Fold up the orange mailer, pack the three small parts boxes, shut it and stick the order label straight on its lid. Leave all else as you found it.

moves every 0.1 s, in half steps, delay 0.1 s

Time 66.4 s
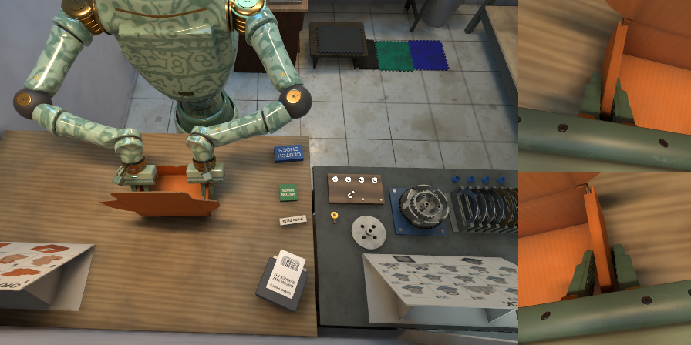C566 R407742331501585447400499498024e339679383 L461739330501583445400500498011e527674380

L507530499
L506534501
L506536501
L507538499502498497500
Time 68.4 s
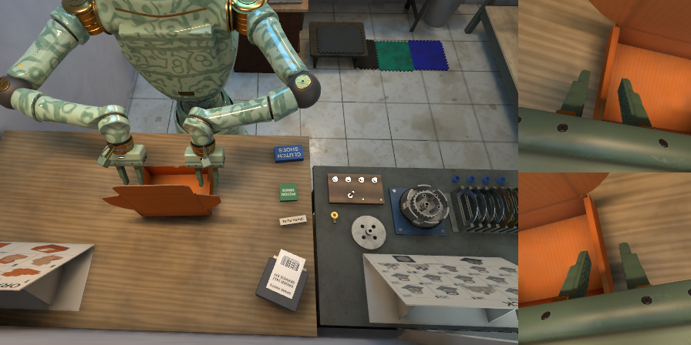C566 R403721341501589455400500499037e334667383 L463721339500589455400499499037e531663380

R413464531515500502500 L589458542517504498500
R399484521513502501500 L605480539515514497508
R393502501509504500500 L607494542515536495500
R401512488504504500503 L606502549511558493509
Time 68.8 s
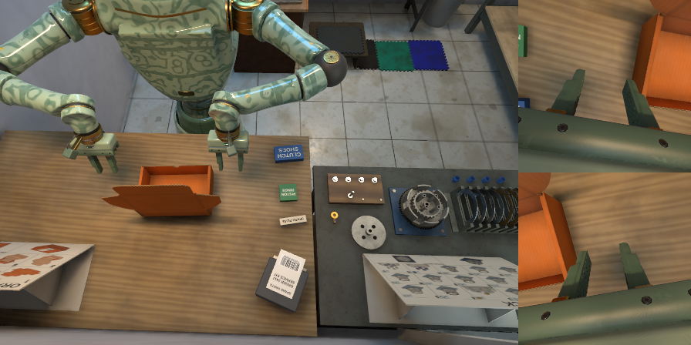C566 R383715346500594465400500499037e319660394 L483713348498594465400500508049e548656392

R440510489 L603506554510572494500
L603508558511578493508
R497500501 L604510559509582492500
L603508558508582493509
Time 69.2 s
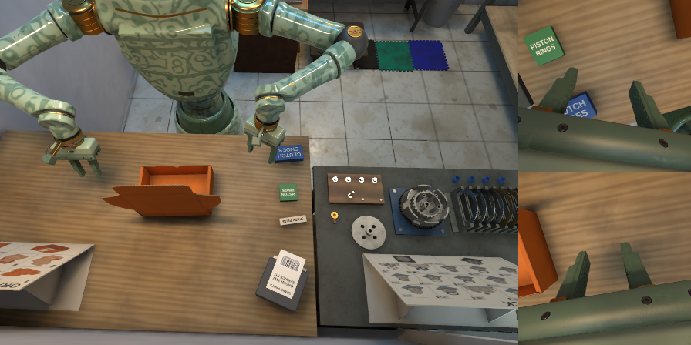C566 R372716344500594466400500501040e311662402 L505714359487596476419504559066e566659417

L604506559508582493500
L603506558508580493507
L596506554508572493500
L582506546507562495500
